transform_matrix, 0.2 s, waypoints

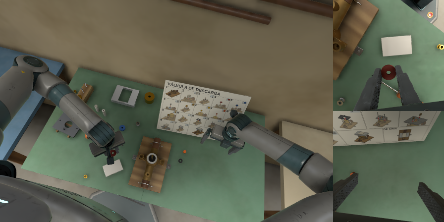R 534 -338 149, 0 0 -100, 0 -100 0, 128. L 325 102 113, 0 0 -100, -77 64 0, 30. Base. Camera 165 -131 1037, 45 8 -89, 36 -93 10
right matrix: 1.000 0.000 -0.002 0.534 0.000 -1.000 -0.001 -0.338 -0.002 0.001 -1.000 0.149; gripper: 0.128
left matrix: -0.639 -0.769 0.004 0.325 -0.769 0.639 0.004 0.102 -0.006 -0.001 -1.000 0.113; gripper: 0.030
base: 0.000 0.000 0.000

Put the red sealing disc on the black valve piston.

right matrix: 1.000 0.000 -0.001 0.534 0.000 -1.000 -0.001 -0.338 -0.001 0.001 -1.000 0.149
left matrix: -0.640 -0.769 0.005 0.346 -0.769 0.640 0.001 0.032 -0.004 -0.003 -1.000 0.141; gripper: 0.001
